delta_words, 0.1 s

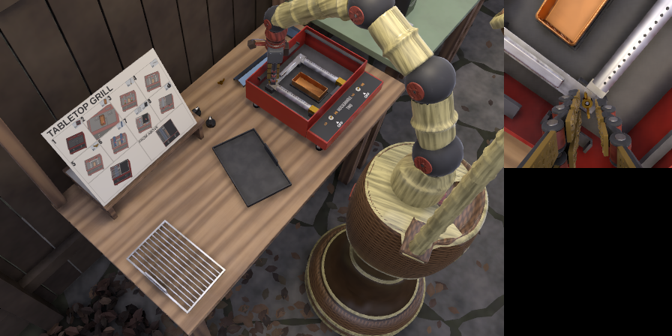R 74 1302 1132, -1 100 0, 0 0 -100, 18. Base. Camera 2218, 0 87 50, 100 0 0

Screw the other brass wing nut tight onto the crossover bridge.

R right 1 up 36 B500500500
